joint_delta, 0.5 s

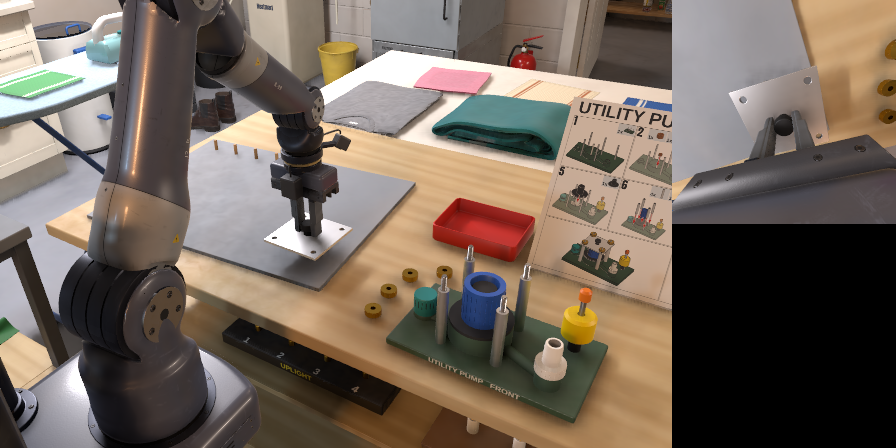R joints -5 32 97 -1 51 8, 470 34 69, 0 -1 -100, -4 -100 1, 25. Torso joints 487. Base. Camera -275 -528 651, 70 47 -53, 54 -84 -4

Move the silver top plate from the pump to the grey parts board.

R479554504506439517475
